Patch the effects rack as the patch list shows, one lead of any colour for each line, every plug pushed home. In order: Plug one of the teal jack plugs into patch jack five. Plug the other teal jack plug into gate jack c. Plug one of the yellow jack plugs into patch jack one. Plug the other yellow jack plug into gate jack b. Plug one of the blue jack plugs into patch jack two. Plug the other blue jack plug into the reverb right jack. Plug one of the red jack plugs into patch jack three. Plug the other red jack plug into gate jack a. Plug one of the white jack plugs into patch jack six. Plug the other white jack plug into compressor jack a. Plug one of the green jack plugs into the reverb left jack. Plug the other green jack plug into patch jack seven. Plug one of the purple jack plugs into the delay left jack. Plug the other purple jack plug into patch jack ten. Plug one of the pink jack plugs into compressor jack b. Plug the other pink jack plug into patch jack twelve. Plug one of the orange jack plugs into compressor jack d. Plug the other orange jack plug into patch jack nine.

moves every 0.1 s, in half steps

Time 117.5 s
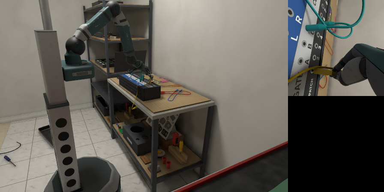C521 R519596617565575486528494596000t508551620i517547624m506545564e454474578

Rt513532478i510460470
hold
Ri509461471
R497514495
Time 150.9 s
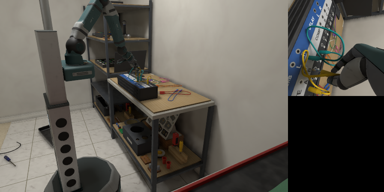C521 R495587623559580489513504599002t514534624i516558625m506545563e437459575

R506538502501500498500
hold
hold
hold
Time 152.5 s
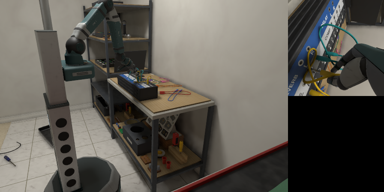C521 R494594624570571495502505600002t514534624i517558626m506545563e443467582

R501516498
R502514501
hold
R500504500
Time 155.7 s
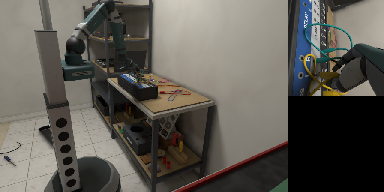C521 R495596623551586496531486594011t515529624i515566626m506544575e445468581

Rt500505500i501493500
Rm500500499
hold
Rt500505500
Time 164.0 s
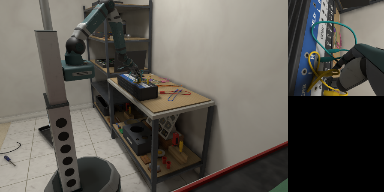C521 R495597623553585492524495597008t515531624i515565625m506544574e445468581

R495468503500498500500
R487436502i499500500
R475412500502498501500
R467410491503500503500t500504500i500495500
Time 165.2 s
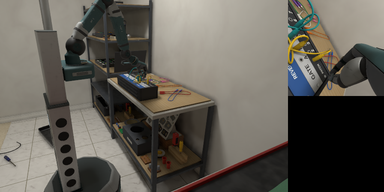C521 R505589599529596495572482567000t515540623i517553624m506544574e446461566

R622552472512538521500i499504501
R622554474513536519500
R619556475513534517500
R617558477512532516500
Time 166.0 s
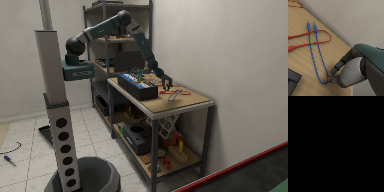C521 R548613590505600501595495530000t515537625i516556625m506544575e473489563

R547536486
R519514493500502500500
hold
hold
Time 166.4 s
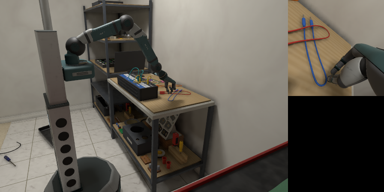C521 R554618589503600501596496527000t515537625i516556625m506544575e476495562

R508518509493488496500
R512536516487480494500
R512546521485478495500
R510544516489482496500
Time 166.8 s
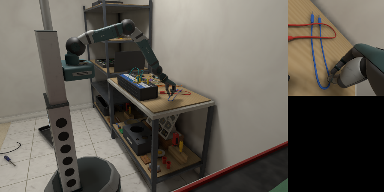C521 R556625591507600494592496539000t515537625i516556625m506544575e478501564

R505542510
R501536498499496497500
R488524471499502497500
R477508442499506497500
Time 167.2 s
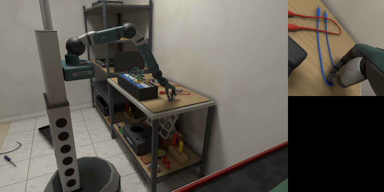C521 R556631588509599492591496541000t516539624i516556625m506544575e479507565

R469500425498508499500
R469500421496508499500t499498500
R468502424498510499500t499498500
R463500425499512502500
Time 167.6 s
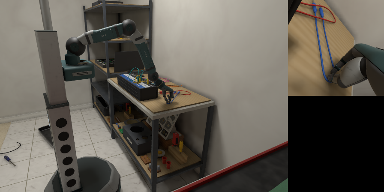C521 R549631573509599490594495535000t516540624i516556625m506544575e480502558

R459500426501514503500t499497501
R456500427502516501500t498496501
R454500428504518501500
R451500430506520502500t498496501
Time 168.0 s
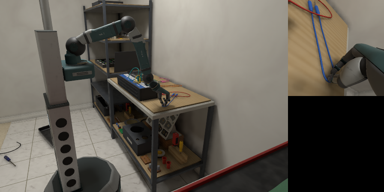C521 R540631559507599491597496523000t515538624i516556625m506544575e479497551

R451502432506520502500
R448502433506520502500
R449502431506522502500t498496501
R452498434506522502500
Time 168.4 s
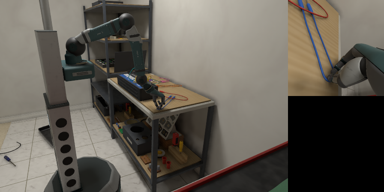C521 R530631546505600495600495508000t516539624i516556625m506544575e478494543

R466482455504516501500t497495501
R487462481504510499500t497488501i499506500
R510450514509510497500t500489500i499510500
R526450536518514491500t501493500
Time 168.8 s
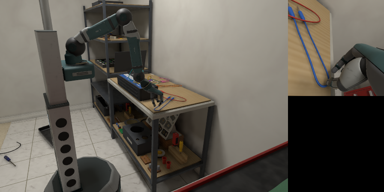C521 R528623544506600500600494499011t514527625i515562625m506544575e475488540

R535468553533526483500t502498499
R538486565545536479500
R539498569554538477500
R539502569557536479500
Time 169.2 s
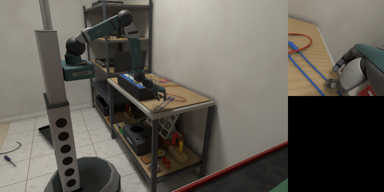C521 R536620558523593528595485472013t515527624i515566625m506544575e476489546

R539502569559534479500
R539504569561532480500
R539504569563528480500
R536504564562524484500
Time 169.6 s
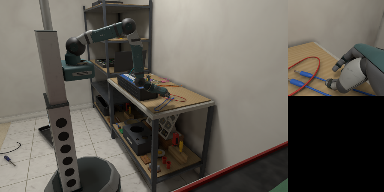C521 R545620573543570557584491447013t515527624i515566625m506544575e480500553

R523504541541514490500
hold
R502498501
R501498498500500500500
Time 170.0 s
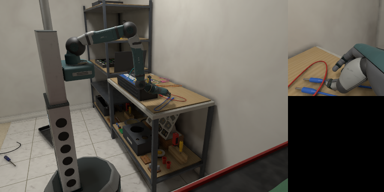C521 R547620577548561563582496442013t515527624i515566625m506544575e481505556

R503502503i500501500
R516510516500498500500
R528518530500496500500
R536522539500494500500
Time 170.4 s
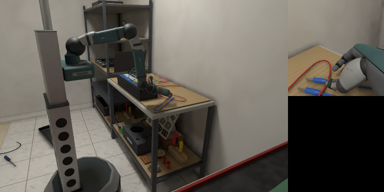C521 R551622581547561564583496444013t515527624i515567625m506544575e482507557

R535524541499494502500
R535524536500494500500
R529528533500496500500
R520532523500496500500
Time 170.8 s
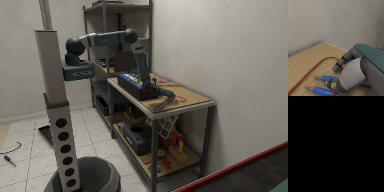C521 R558628589544561566585496447013t515527624i515567625m506544575e482515561

R511532512
R505522504
hold
Rt499498501
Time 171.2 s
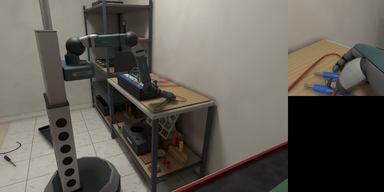C521 R559631590544561566585496448012t516528624i515567625m506544575e483520561

hold
hold
R500504500t499500500i500499500m500500499
R500506500t499504499i500495499m500500498
R500506500t500509498i501490498m500500497
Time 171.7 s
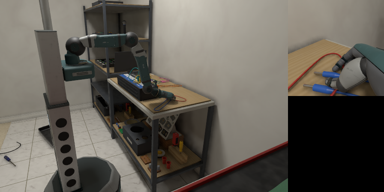C521 R559632590544561566585496448009t517530624i516564625m506544574e483520561

Rt500514496i502487496m500500497
Ri502489497m500500497
Rt499508498i501494498m500500497
Rt499509498i501492498m500500497
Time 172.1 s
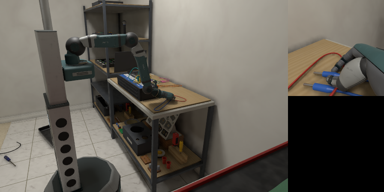C521 R559632590544561566585496448002t517535623i517559624m506544570e483520562

Rt498505499i500496499m500500497
Rt498503500i500498500m500500497
Rt498505499i500496499m500500497
Rt499506498i501494498m500500497
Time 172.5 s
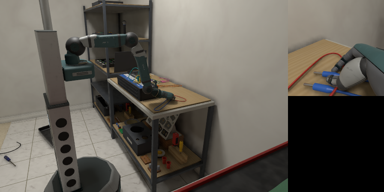C521 R559632590544561566585496448002t517535624i516560625m507544566e483520561

Rt499508498i501492498m500500497
Rt499509497i501491497
Rt499511497i501490497m500501498
Rt499511496i502489496
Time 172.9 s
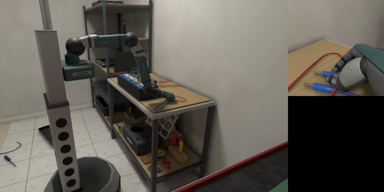C521 R559632590544561566585496448002t517535624i516559624m507545563e483520561

Rt499512496
Ri502488496
hold
hold
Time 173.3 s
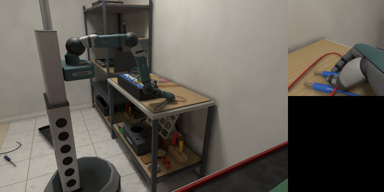C521 R559632590544561566585496448002t517536624i516559624m507545563e483520561

hold
hold
hold
hold
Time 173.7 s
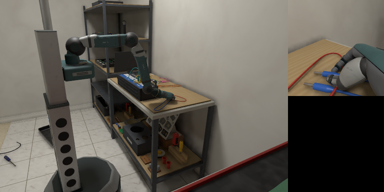C521 R559632590544561566585496448002t517536624i516559625m507545563e483520561

hold
hold
hold
hold
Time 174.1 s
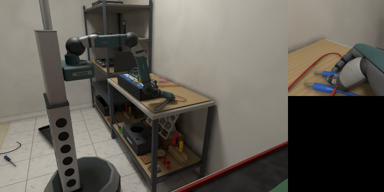C521 R559632590544561566585496448002t517536624i516559625m507545563e483520561

hold
hold
hold
hold
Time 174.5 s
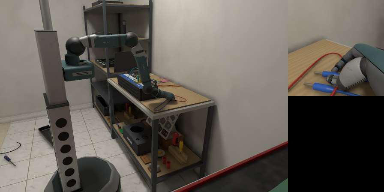C521 R559632590544561566585496448002t517536624i516559625m507545563e483520561

hold
hold
hold
hold
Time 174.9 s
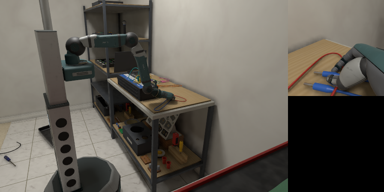C521 R559632590544561566585496448002t517536624i516559625m507545563e483520561

hold
hold
hold
hold
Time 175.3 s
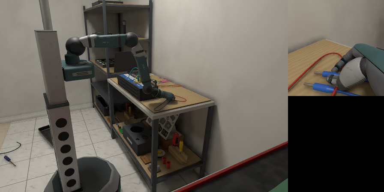C521 R559632590544561566585496448002t517536624i516559625m507545563e483520561

hold
hold
hold
hold
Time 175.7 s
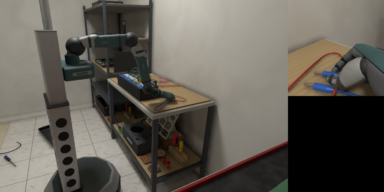C521 R559632590544561566585496448002t517536624i516559625m507545563e483520561

hold
hold
hold
hold
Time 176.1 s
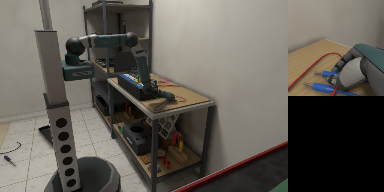C521 R559632590544561566585496448002t517536624i516559625m507545563e483520561

hold
hold
hold
hold
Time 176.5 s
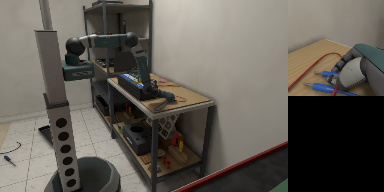C521 R559632590544561566585496448002t517536624i516559625m507545563e483520561

hold
hold
hold
R510502507509502497500
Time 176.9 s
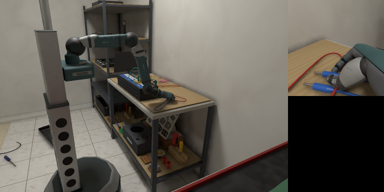C521 R559632590544561566585496447002t517536624i516559625m507545563e483520561

R518504516520506492500
R517506514523508488500
R508504507521506488500
R502502501513504492500
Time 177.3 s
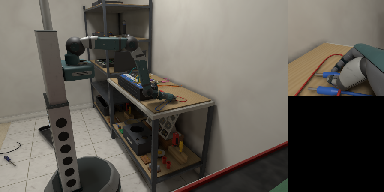C521 R561632592550548572583498444002t517536624i516559625m507545563e483527562

hold
hold
hold
R502502501t499504499i500496499m500500499
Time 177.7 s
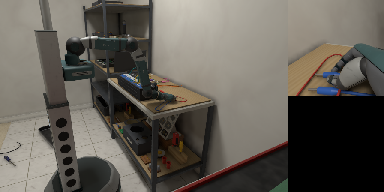C521 R561632592552546572582498443002t517536624i516559625m507545563e483528562

R502504501t499501500i500499500m500500501
Rm500499503
Rm500499504
R502504501m500499504
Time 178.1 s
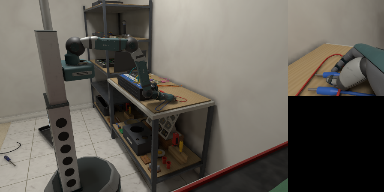C521 R562632592552546572582498443003t517534624i516560625m507544566e483528562

hold
Rm500500502
Rm500500502
hold
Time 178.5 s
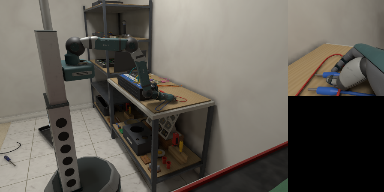C521 R562632592552546572582498443002t517534624i516560625m507543568e483528562

hold
hold
Rt499506498i501495498
Rt499511497i501490497m500501499
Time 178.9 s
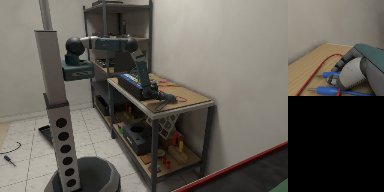C521 R562632592552546572582498443002t517534624i516559625m507543568e483528562

Rt500514496i502488496m500500497
Ri502488496
Rm500500497
Ri502488496
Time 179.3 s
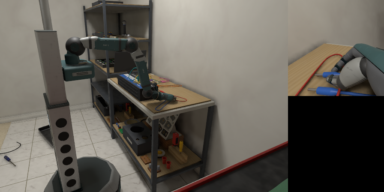C521 R562632592552546572582498443001t517535624i516559625m507544565e483528562

R502498501t500517494i503484494m500501498
R508484501497500501500t501521492i504480492
R516466501495498503500m500501498
R523448501491498501500t500514495i500486495
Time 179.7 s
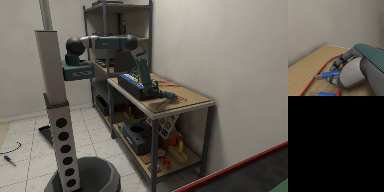C521 R564628592551548572582498443000t514536624i522557625m507545563e483525562

R528442503487496502500t501509497i496492497
R539438504485494501500i496492497
R544434506482494503500t503510497
R547430505482494503500
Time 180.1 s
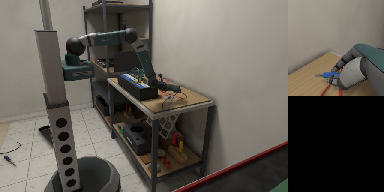C521 R571616593547557568585493447002t514535624i516558625m507545563e482514561

R549428505480492502500t502511497
R551424506480492502500
R551420506480492502500
R547412505478490503500
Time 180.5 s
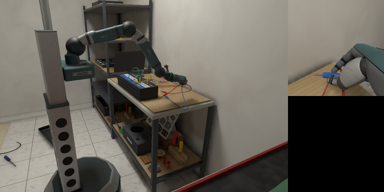C521 R581600594543566562587487453002t515535624i516558625m507545562e480504560

R541404505476488503500
R532398504474488502500
R525394502473486504500
R516390501472486503500t502514496i502488496
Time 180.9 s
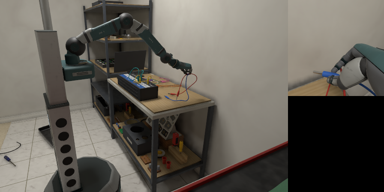C521 R588579595536578552592481465002t515535624i516558625m507545562e476492559

R512388502473484504500t502516494i503486495
R508390502473484504500t502519493i503483493
R508390502473482504500t502521492i503481492
R508388501473482504500t503522491i503478491
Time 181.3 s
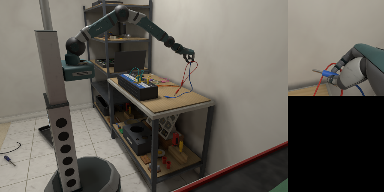C521 R589557595528587540595478480001t515536624i516558625m507545562e470482558

R508386501473482504500
R508388502473482504500
R508400502476482503500
R504440501
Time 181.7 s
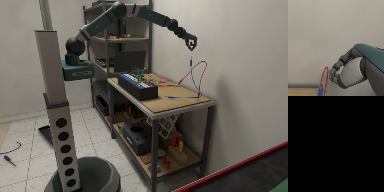C521 R590536594523594527597478495000t514543622i519551623m507545562e466477557

hold
R502502501500500500500t501493503i497507503m500499503
Rt501497503i497503503m499498512
Rt501499502
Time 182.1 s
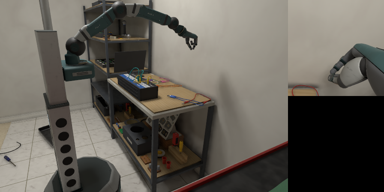C521 R591536594522594527597478496000t515539624i517555626m506543569e466477557

Rt500503501i499496500
Rt501506498i501492497m500501502
Rt502515494i503483493m500500498
Rt502516494i503484493m500500497
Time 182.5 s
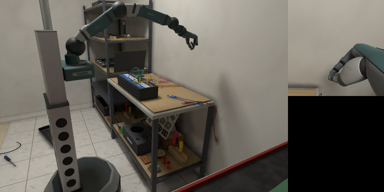C521 R590536594522594527597478496000t515542624i518551625m506543573e466477557

Rt501507498i501493498m500500497
Rt500503499i499497499m500500497
Rt500502499i500497499m500500497
Rm500500497
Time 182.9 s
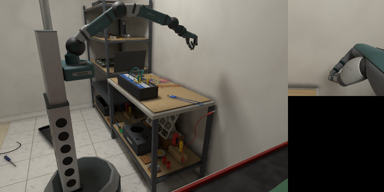C521 R590536594522594527597478496000t515541624i517552626m506543569e466477557

hold
Rm500501499
hold
hold
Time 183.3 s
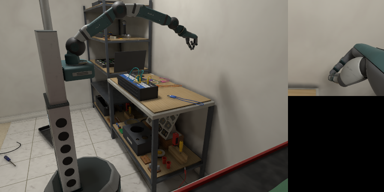C521 R590536594522594527597478496000t515541624i517552626m506544568e466477557

hold
Rt501503499
hold
hold
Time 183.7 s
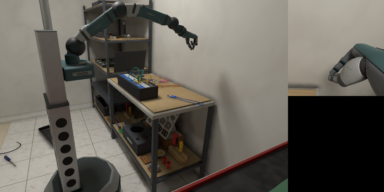C521 R590536594522594527597478496000t515541624i517552626m506544568e466477557

hold
Rt500503499
hold
R501526496497498501500t500502499i500498500m500500501
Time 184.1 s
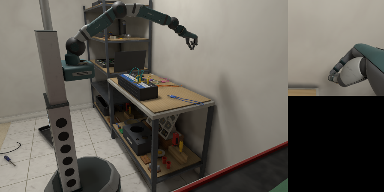C521 R591536594522594527597478496000t515541624i517552626m506544568e466477557

R506568489492496504500t500498499i500502500m500499503
R509600484490494505500t500495500i499505500m500500505
R510610482487494506500t500495500i499506500m500500505
R508606482487494506500m500500504
